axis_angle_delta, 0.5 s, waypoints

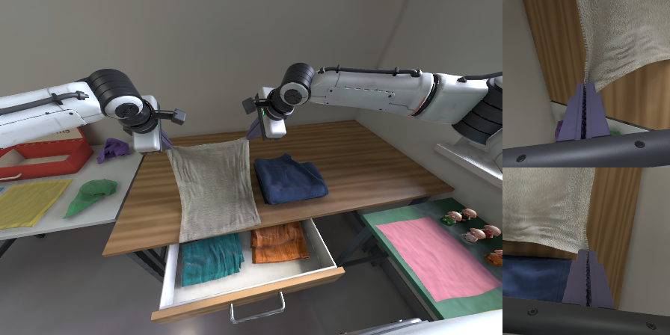R 640 -118 1069, 59 25 -77, 79 0 61, 2. L 643 153 1067, 61 3 -79, -79 1 -61, 2. Base. Head -12 42. Camera 152 -17 1370, 73 -15 -67, -21 -98 0

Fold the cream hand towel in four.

right position: 4.4 -0.1 -4.3; rotation: 0.29 -0.81 -0.51 0.8; gripper: 0.1
left position: 4.3 0.0 -4.4; rotation: 0.06 -0.95 -0.31 0.6; gripper: 0.2
base: 0.0 0.0 0.0
head: 0.1 -0.1
